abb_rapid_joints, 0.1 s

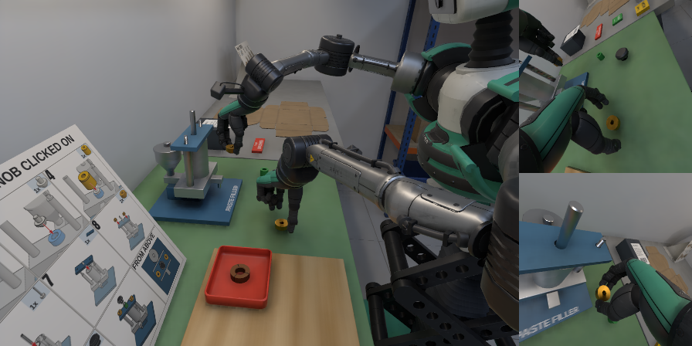R joints 112 14 -95 86 -115 100 -73, 583 -20 117, 0 0 -100, 78 -63 1, 23, tips 15 28 124, 23 66 125, 6 66 125, -10 43 56, -22 42 51. L joints 114 71 -111 131 85 -43 1, 424 129 36, 2 0 -100, -52 85 -1, 68, tips 15 -5 125, 24 -88 126, 6 -88 126, -10 -40 66, -21 -40 59. Torso joints 179. Base. Camera 358 685 422, 19 -87 -46, -98 -22 2
T_ROB_R: MoveAbsJ [112.1,14.3,-95.4,85.7,-115.4,100.3,-72.8], vmax, fine, tool0;
T_ROB_R: g_MoveTo 23.0;
T_ROB_R: Set_thumb [14.9,27.7,124.0];
T_ROB_R: Set_index [23.3,65.7,125.0];
T_ROB_R: Set_middle [6.0,65.7,124.6];
T_ROB_R: Set_ring [-10.4,42.6,55.8];
T_ROB_R: Set_little [-22.0,41.5,51.0];
T_ROB_L: MoveAbsJ [114.2,71.4,-110.7,131.1,85.4,-43.1,1.4], vmax, fine, tool0;
T_ROB_L: g_MoveTo 68.5;
T_ROB_L: Set_thumb [15.1,-5.0,124.6];
T_ROB_L: Set_index [23.9,-88.5,125.6];
T_ROB_L: Set_middle [6.3,-88.5,125.6];
T_ROB_L: Set_ring [-9.8,-40.3,66.1];
T_ROB_L: Set_little [-21.4,-39.5,59.3];
Set_torso [179.1];
Set_base [0.0,0.0,0.0];

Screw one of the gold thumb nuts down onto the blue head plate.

T_ROB_R: MoveAbsJ [116.4,13.2,-92.6,82.4,-112.5,103.0,-77.0], vmax, fine, tool0;
T_ROB_R: g_MoveTo 7.9;
T_ROB_R: Set_thumb [16.9,47.7,118.0];
T_ROB_R: Set_index [22.3,55.7,122.0];
T_ROB_R: Set_middle [6.0,56.6,121.6];
T_ROB_R: Set_ring [-10.8,42.9,55.4];
T_ROB_R: Set_little [-21.6,41.5,51.0];
T_ROB_L: g_MoveTo 69.1;
T_ROB_L: Set_thumb [15.2,-4.4,124.6];
T_ROB_L: Set_index [23.8,-88.6,125.6];
T_ROB_L: Set_middle [6.2,-88.7,125.6];
T_ROB_L: Set_ring [-9.9,-40.1,65.8];
T_ROB_L: Set_little [-21.3,-39.6,59.3];
